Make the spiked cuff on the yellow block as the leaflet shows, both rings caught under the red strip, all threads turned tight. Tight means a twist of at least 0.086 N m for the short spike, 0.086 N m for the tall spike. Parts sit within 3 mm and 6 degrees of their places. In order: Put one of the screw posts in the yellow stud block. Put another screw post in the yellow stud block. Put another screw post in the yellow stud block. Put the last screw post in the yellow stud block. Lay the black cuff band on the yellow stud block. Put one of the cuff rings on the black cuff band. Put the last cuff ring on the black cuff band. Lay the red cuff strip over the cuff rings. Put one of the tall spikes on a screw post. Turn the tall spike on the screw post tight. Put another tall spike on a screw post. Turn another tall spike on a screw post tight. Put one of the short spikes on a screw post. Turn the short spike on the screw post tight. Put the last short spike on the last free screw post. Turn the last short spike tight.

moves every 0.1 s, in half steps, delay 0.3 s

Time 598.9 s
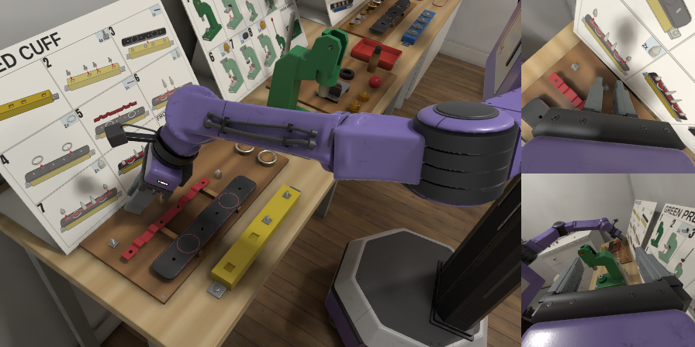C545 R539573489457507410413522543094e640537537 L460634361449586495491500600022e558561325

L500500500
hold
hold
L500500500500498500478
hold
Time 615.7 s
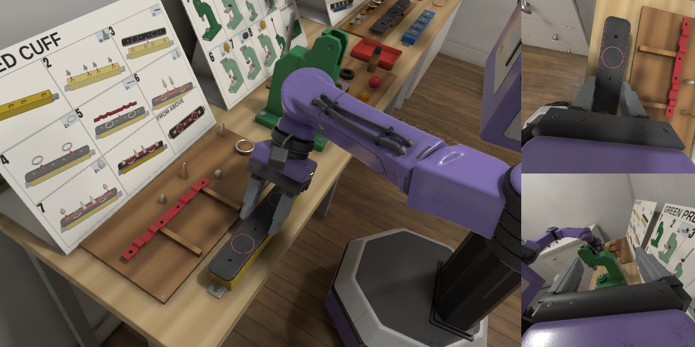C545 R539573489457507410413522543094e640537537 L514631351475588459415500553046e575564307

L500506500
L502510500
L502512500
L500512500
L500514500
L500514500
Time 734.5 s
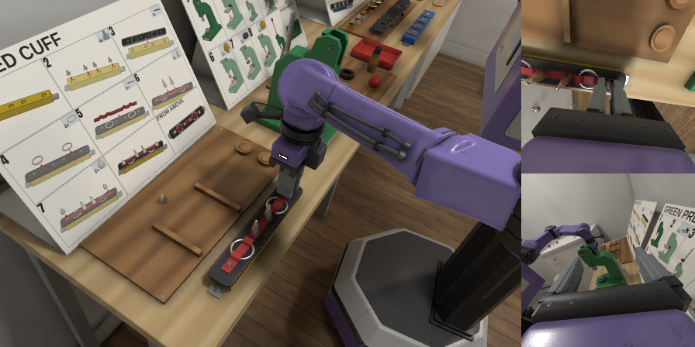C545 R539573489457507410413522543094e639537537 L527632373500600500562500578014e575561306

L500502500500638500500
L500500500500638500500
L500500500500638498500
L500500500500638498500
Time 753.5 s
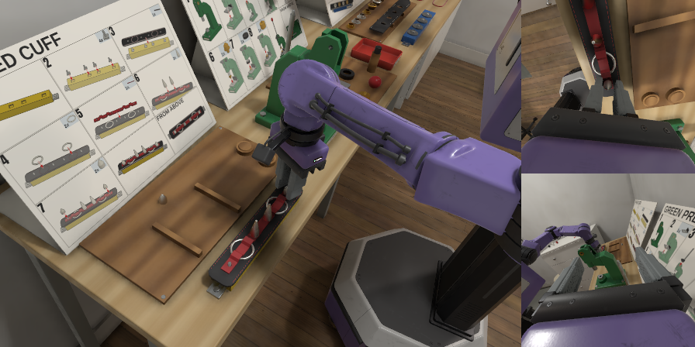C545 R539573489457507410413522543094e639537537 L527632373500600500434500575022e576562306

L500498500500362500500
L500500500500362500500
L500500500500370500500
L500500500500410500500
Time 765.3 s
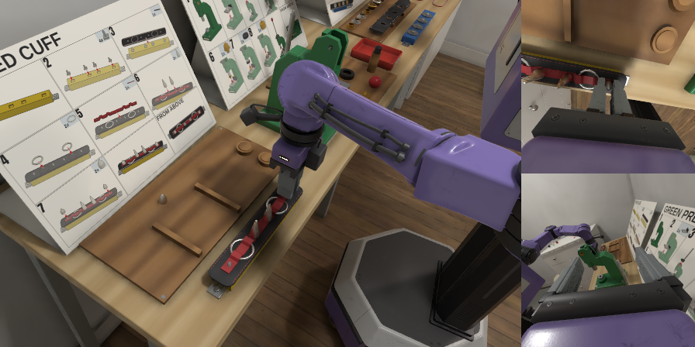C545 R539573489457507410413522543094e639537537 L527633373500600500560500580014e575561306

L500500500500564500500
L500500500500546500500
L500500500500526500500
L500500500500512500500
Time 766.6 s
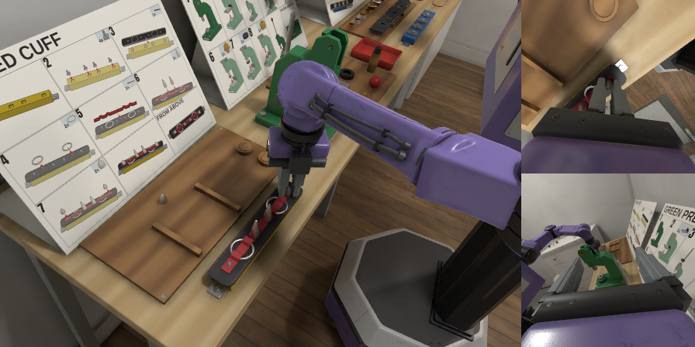C545 R539573489457507410413522543094e639537537 L527633373500600500600500504014e575560306

hold
hold
L500500500500500500510
hold
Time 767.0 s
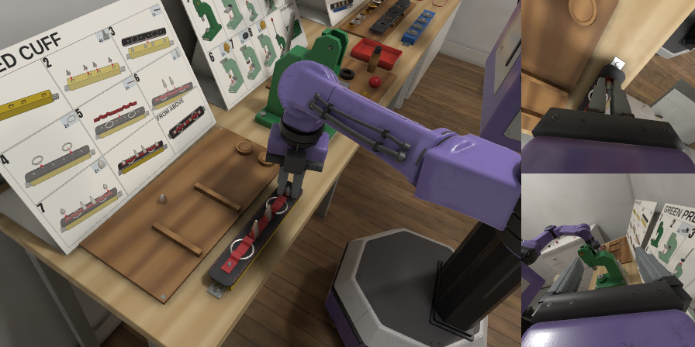C545 R539573489457507410413522543094e640537537 L527633373500600500598500482014e575560306

hold
hold
hold
hold
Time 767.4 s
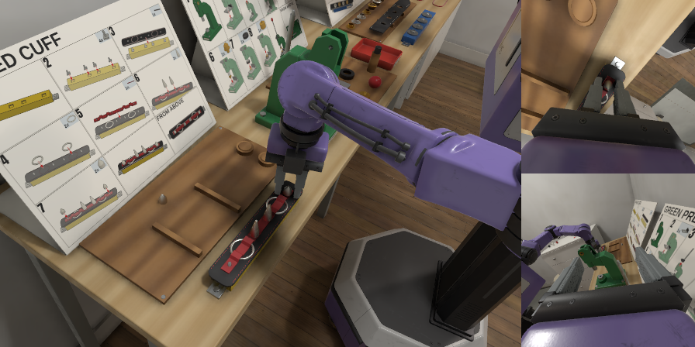C545 R539573489457507410413522543094e640537537 L527633373500600500598500482024e575560306

L500500500500500500497
hold
L500498500
L502496500
L502496500500518500500
L500498500500548500500
L500502500500574500500
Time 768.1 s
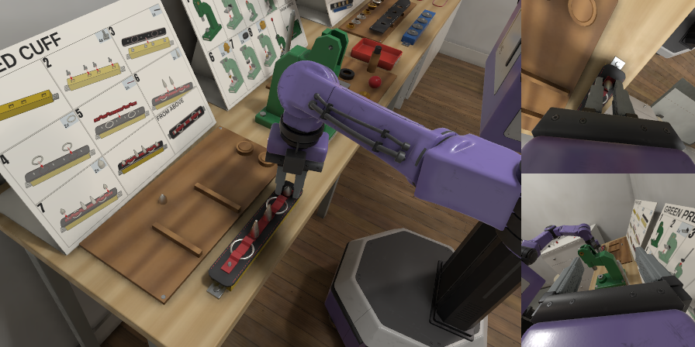C545 R539573489457507410413522543094e640537537 L527633373500600500598500482021e575560306

L500502500500588500500
L500502500500576500500
L500500500500546500500
hold
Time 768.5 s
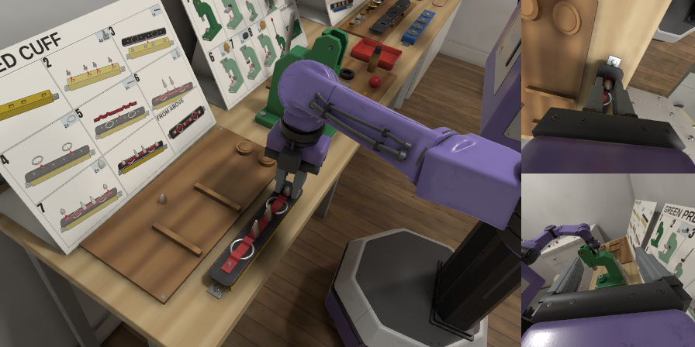C545 R539573489457507410413522543094e640537537 L527633373500600500589500454021e575560306

L500500500500504500500
hold
hold
L500500500500500500479
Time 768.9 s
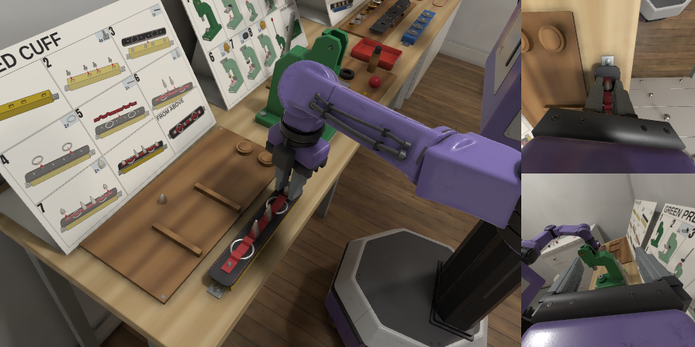C545 R539573489457507410413522543094e640537537 L527633373500600500573500431021e575560307

hold
hold
hold
hold
hold
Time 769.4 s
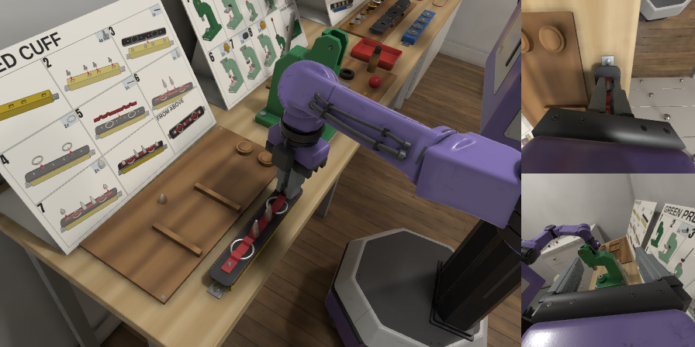C545 R539573489457507410413522543094e640537537 L527633373500600500573500431014e575560307

L500500500500532500500
L500500500500564500500
L500500500500580500500
L500500500500576500500
L500500500500560500500
L502500500500544500500
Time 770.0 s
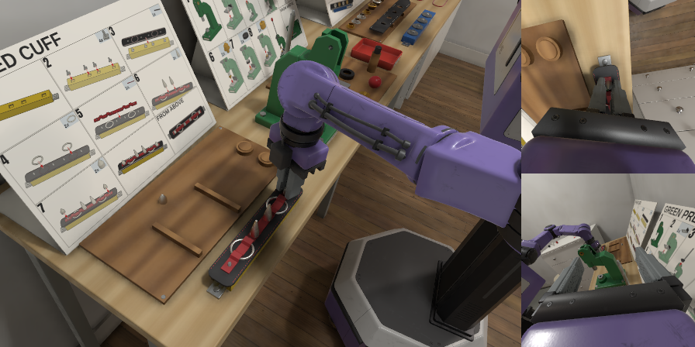C545 R539573489457507410413522543094e640537537 L527633373500600500555500417015e575559307

L502500500500526500500
hold
hold
L500500500
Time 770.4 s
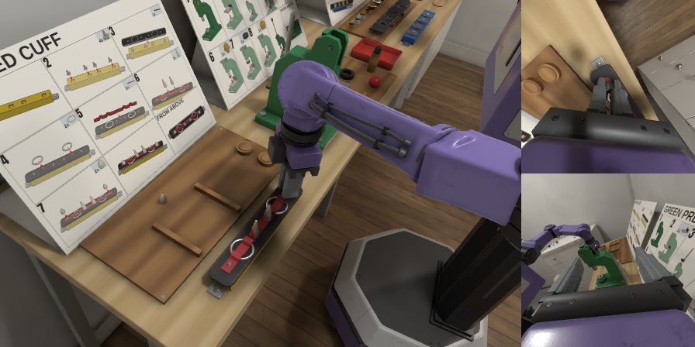C545 R539573489457507410413522543094e640537537 L527633373500600500523500403014e575559307

hold
L500500500500504500500
L500500500500518500500
L500500500500534500500
L500500500500546500500
L500500500500548500500
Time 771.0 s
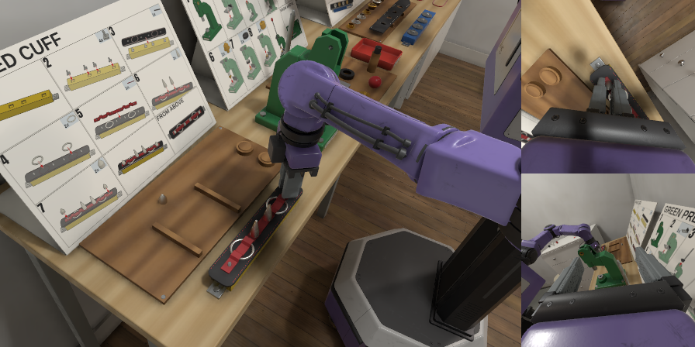C545 R539573489457507410413522543094e640537537 L527633373500600500520500402014e575559307

L500500500500534500500
L500500500500518500500
hold
hold
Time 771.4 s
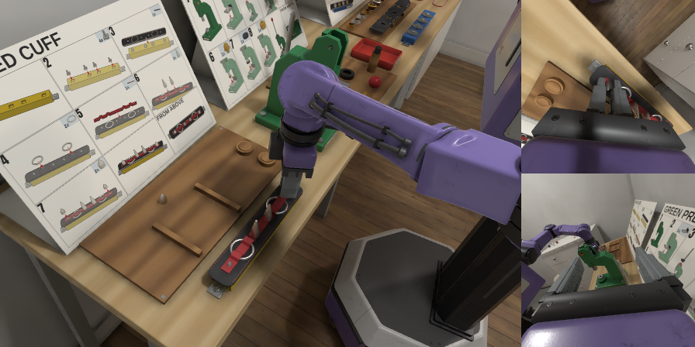C545 R539573489457507410413522543094e640537537 L527633373500600500497500400014e575558307

hold
L500500500500500500510
hold
hold
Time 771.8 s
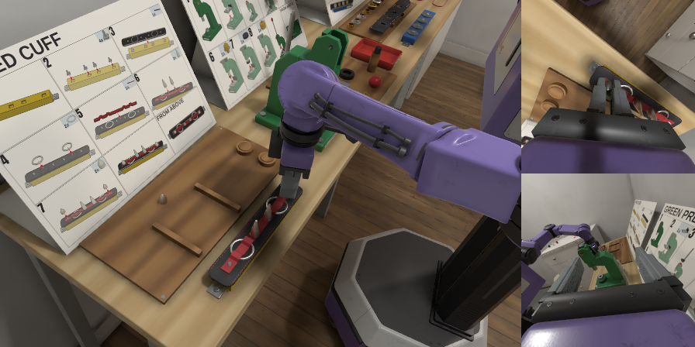C545 R539573489457507410413522543094e640537537 L527633373500600500489500401014e575558307

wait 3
L500498500500492500497
L500498500500462500500
L500496500500432500500
L502498500500410500500
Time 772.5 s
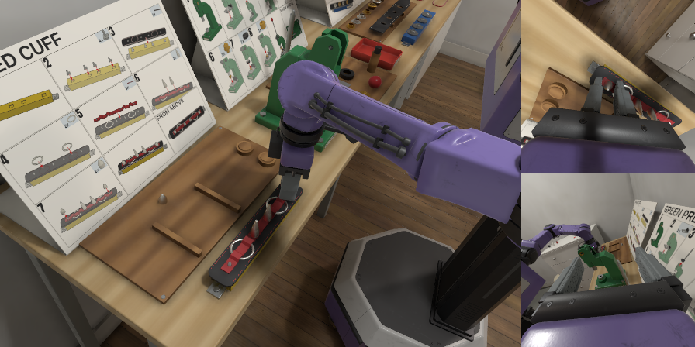C545 R539573489457507410413522543094e640537537 L527633373500600500489500401024e575558307

L502500500500402500500
L500502500500400500500
L500502500500408500500
L500502500500438500500
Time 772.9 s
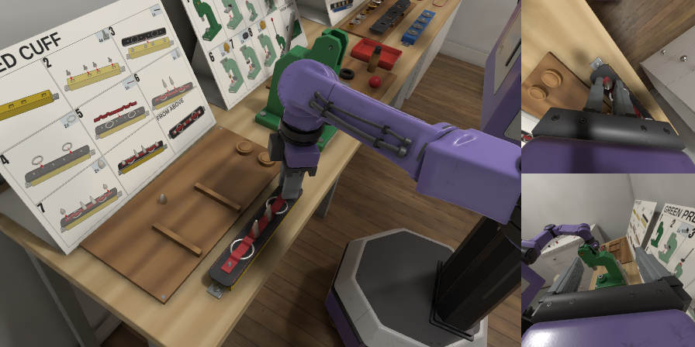C545 R539573489457507410413522543094e640537537 L527632373500600500522500402021e575559307

hold
L500500500500492500500
hold
hold
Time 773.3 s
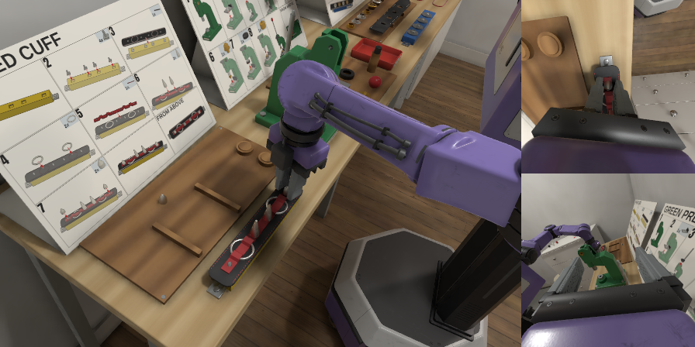C545 R539573489457507410413522543094e640537537 L527633373500600500569500428021e575559307

L500498500500500500479
hold
hold
hold
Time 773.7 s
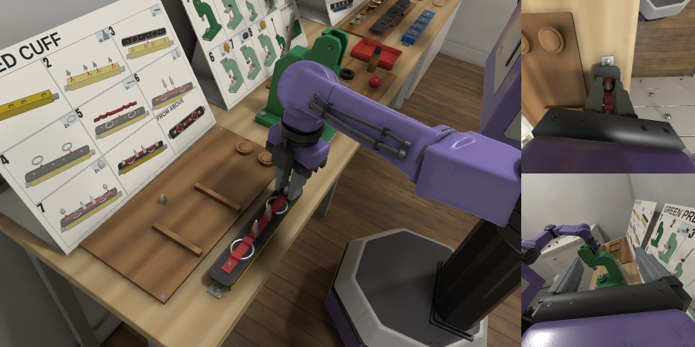C545 R539573489457507410413522543094e640537537 L527633373500600500572500431021e575559307

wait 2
L500500500500534500500
L500500500500564500500
L500500500500580500500
L500500500500576500500e500500500
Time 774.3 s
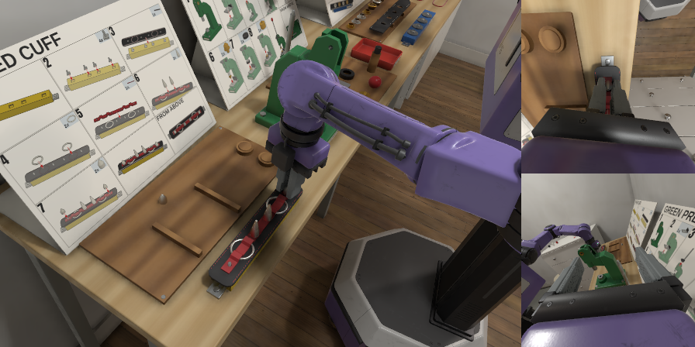C545 R539573489457507410413522543094e640537537 L527633373500600500572500430014e575559307

L500500500500560500500
L500500500500544500500
L500500500500526500500
hold
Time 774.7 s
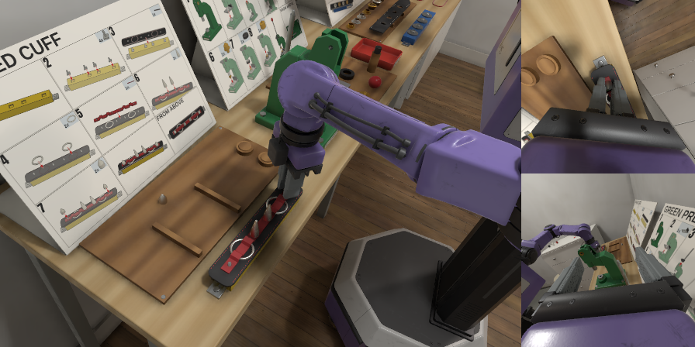C545 R539573489457507410413522543094e640537537 L527633373500600500534500406014e575559307

hold
hold
L500500500500518500500
L500500500500536500500
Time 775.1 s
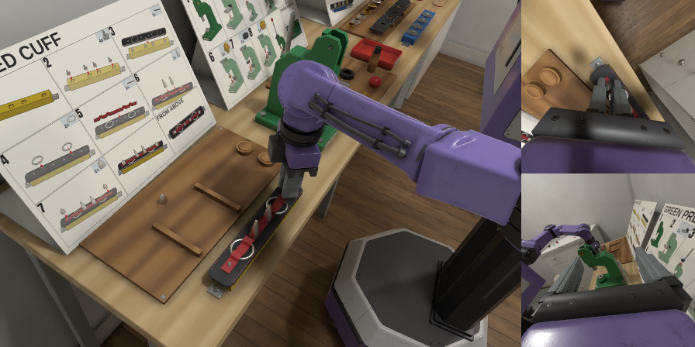C545 R539573489457507410413522543094e640537537 L527633373500600500519500402014e575559307

L500500500500548500500
L502500500500548500500
L502500500500534500500
hold
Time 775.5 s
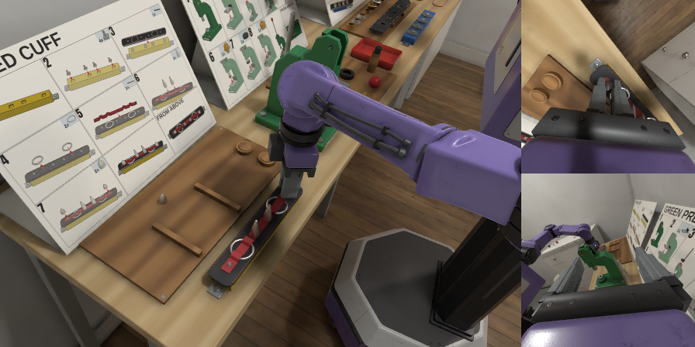C545 R539573489457507410413522543094e640537537 L527633373500600500506500400014e575559307

hold
L500500500
hold
L500500500500502500500
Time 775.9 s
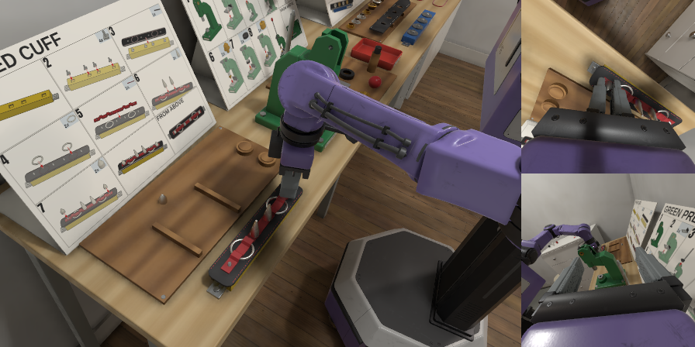C545 R539573489457507410413522543094e640537537 L527633373500600500488500401014e575558307

L500500500500512500500
L500500500500522500500
L500500500500530500500
L500500500500532500500
L500500500500524500500
hold
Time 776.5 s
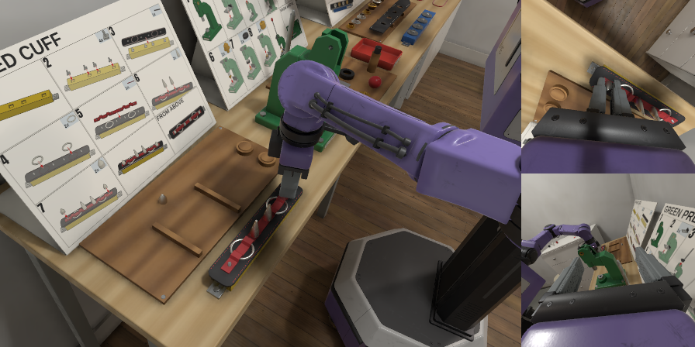C545 R539573489457507410413522543094e640537537 L527633373500600500482500402014e575558307

hold
hold
L500500500500500500510
hold
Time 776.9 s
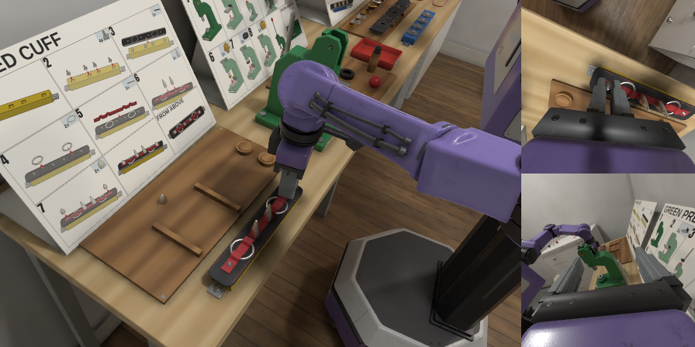C545 R539573489457507410413522543094e640537537 L527633373500600500468500405014e575558307

hold
hold
hold
hold
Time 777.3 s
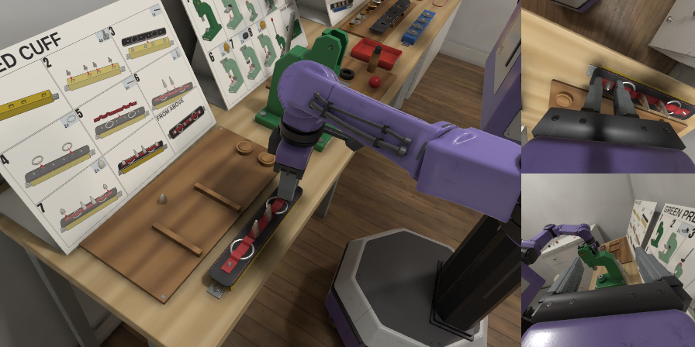C545 R539573489457507410413522543094e640537537 L527633373500600500467500405024e575558307

L500498500500460500500
L500498500500420500500
L500500500500390500500
L500500500500384500500
L502500500500382500500
L502500500500388500500
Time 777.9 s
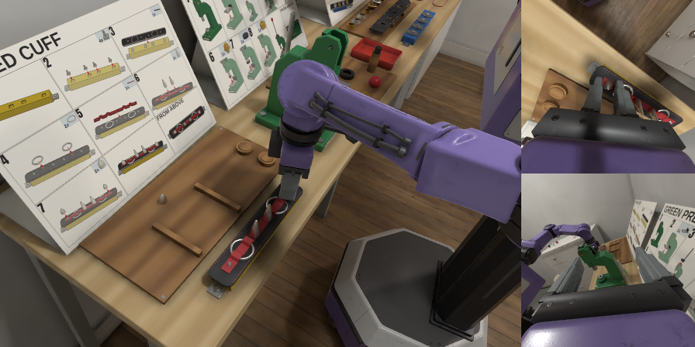C545 R539573489457507410413522543094e640537537 L527633373500600500496500400024e575558307

L500500500500422500500
L500500500500460500476
hold
hold
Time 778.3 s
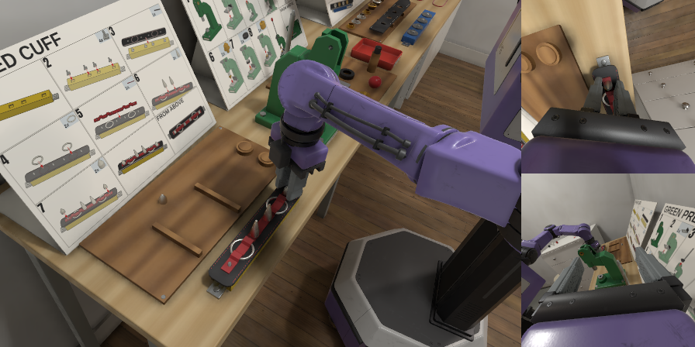C545 R539573489457507410413522543094e640537537 L527633373500600500561500421024e575559307

hold
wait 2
L500500500500524500500
L500500500500548500500
L500500500500564500500
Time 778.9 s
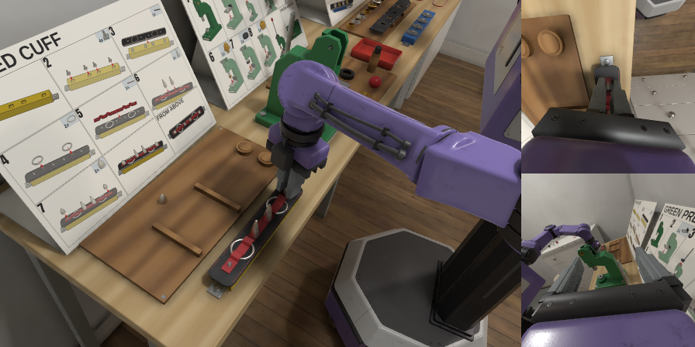C545 R539573489457507410413522543094e640537537 L527633373500600500569500427014e575559307

L500500500500500500500
hold
hold
hold
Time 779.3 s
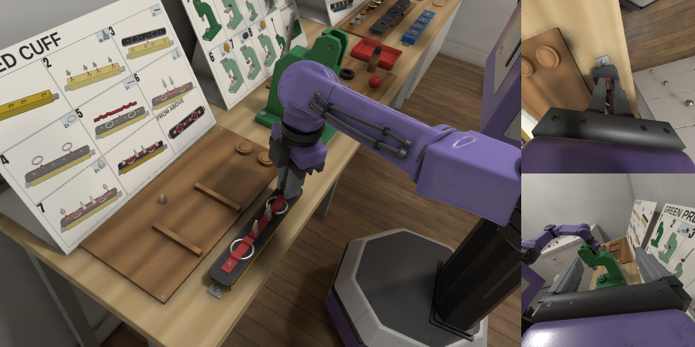C545 R539573489457507410413522543094e640537537 L527633373500600500551500414014e575559307

hold
L500500500500504500500
L500500500500528500500
L500500500500558500500
L500500500500578500500
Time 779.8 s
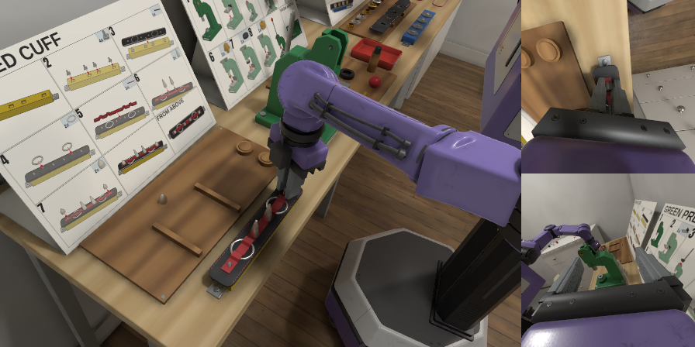C545 R539573489457507410413522543094e640537537 L527633373500600500559500420014e575559307

L500500500500584500500
L500500500500580500500
L500500500500572500500
L500500500500558500500
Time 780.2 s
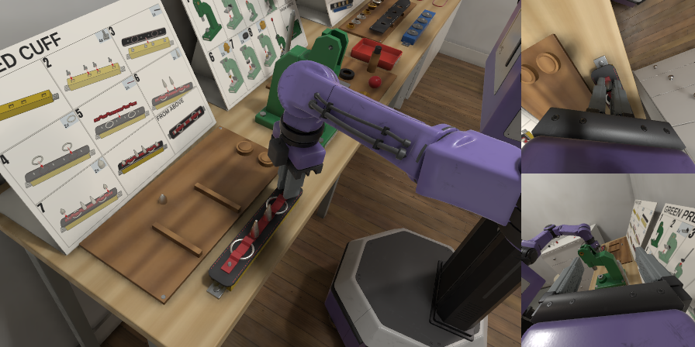C545 R539573489457507410413522543094e640537537 L527633373500600500535500406015e575559307

L500500500500544500500
L500500500500526500500
hold
hold
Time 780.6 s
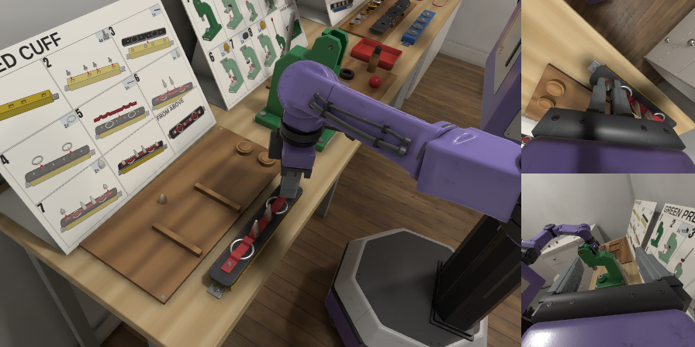C545 R539573489457507410413522543094e640537537 L527633373500600500492500400015e575558307

hold
L502500500500500500510
hold
hold
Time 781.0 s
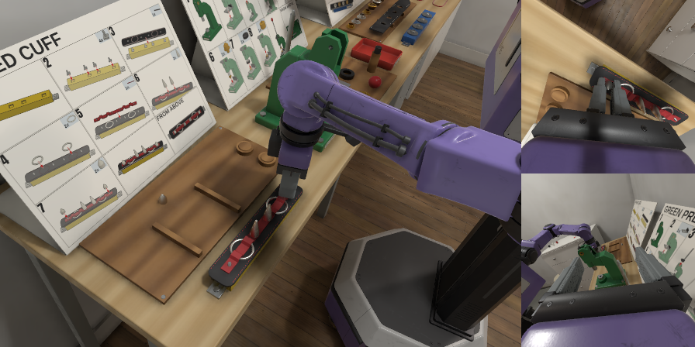C545 R539573489457507410413522543094e640537537 L527633373500600500480500402014e575557307

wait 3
L498474498
L498452496
L493440491500494500500
L490446483500486500500
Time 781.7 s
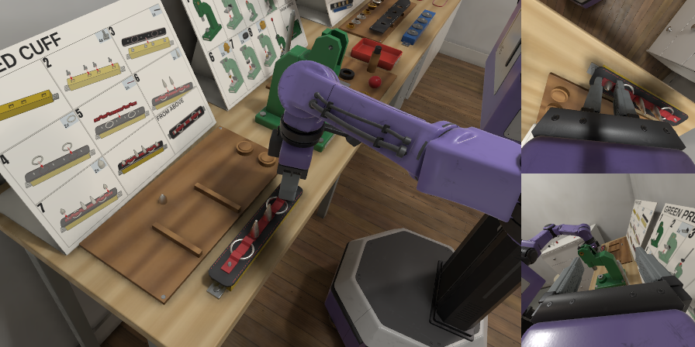C545 R539573489457507410413522543094e640537537 L527633373500600500480500402024e575558307

L484458475500466500500
L481472470500448500500e511528489
L479486464500436498500e509528491
L476496460498430498500e509526489
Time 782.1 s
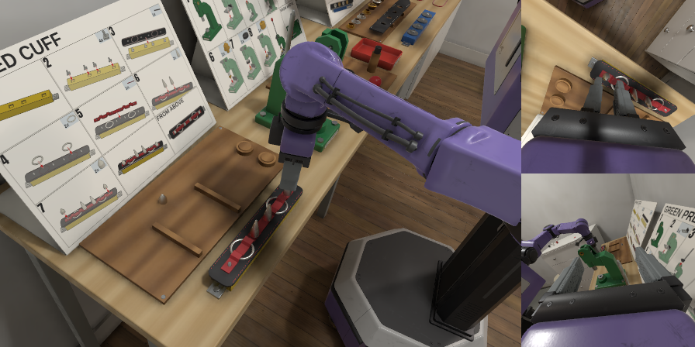C545 R539573489457507410413522543094e640537537 L526624371500600500483500401024e577559305

L476504460498430500500
L477512462498432500500
L479522468500442500500
L481534471500458500500
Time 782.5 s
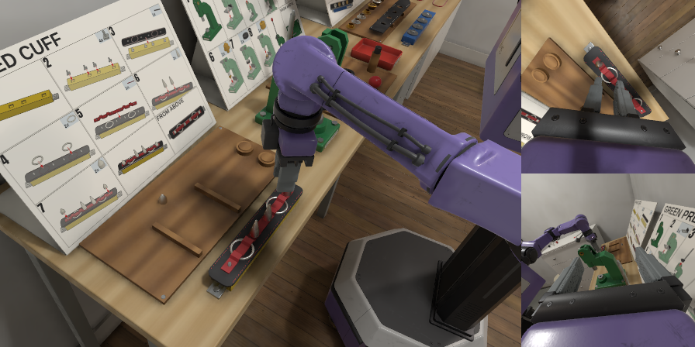C545 R539573489457507410413522543094e640537537 L523621366500600501513501401024e579563304

L488546479500476500500
L493552487
L497546494
L498532498
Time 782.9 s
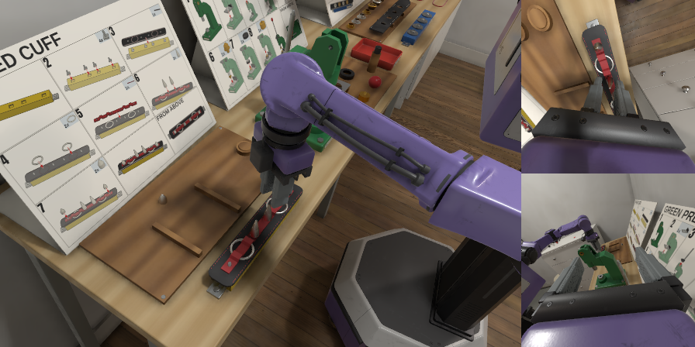C545 R539573489457507410413522543094e640537537 L519624359501600500552500415024e581566303

hold
hold
hold
hold
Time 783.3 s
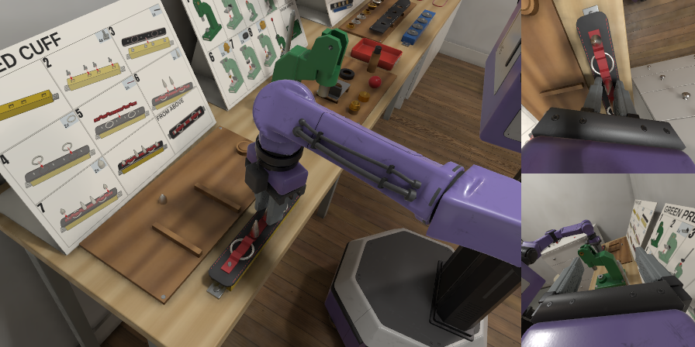C545 R539573489457507410413522543094e640537537 L518632357501600500556500417024e580567303

L502500500
L502502500500500500476
hold
hold
hold
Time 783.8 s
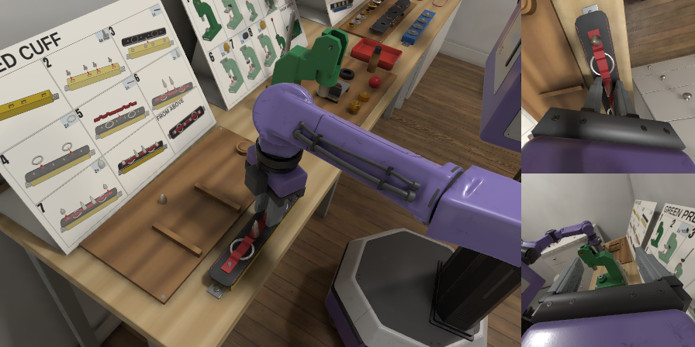C545 R539573489457507410413522543094e640537537 L518633357500600500556500417024e580567303

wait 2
L500500500500538500500
L500500500500574500500
L500500500500590500500
L500500500500580500500
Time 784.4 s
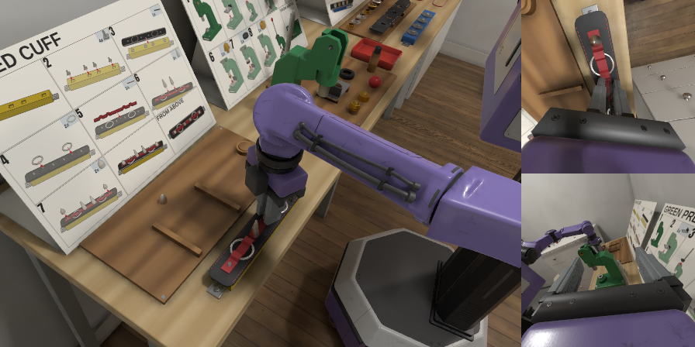C545 R539573489457507410413522543094e640537537 L518633357500600500555500417014e580567303

L500500500500562500500
L500500500500546500500
L500500500500526500500
L500500500500512500500
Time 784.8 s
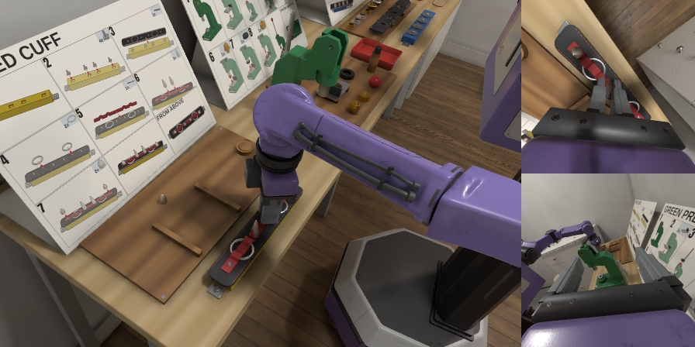C545 R539573489457507410413522543094e640537537 L518633357500600500510500400014e580567303

hold
hold
hold
L500500500500500500510
